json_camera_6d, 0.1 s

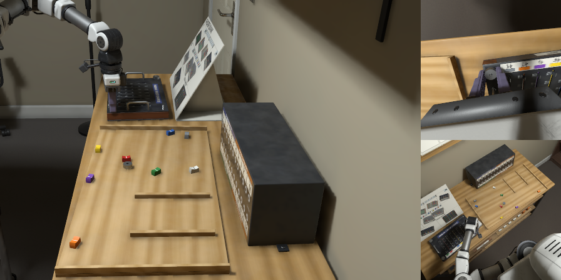R -324 -111 1563, -5 89 45, -26 -45 85, 24. Base. Camera 1462, 5 -89 -45
{"arm": {"position": [-0.324, -0.111, 1.563], "rotation": [-0.963, 0.075, -0.259, -0.265, -0.447, 0.854], "gripper": 0.024}, "base": [0.000, 0.000, 0.000]}

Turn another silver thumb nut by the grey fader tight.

{"arm": {"position": [-0.323, -0.110, 1.562], "rotation": [-0.978, -0.138, 0.156, 0.201, -0.428, 0.881], "gripper": 0.039}, "base": [0.000, 0.000, 0.000]}
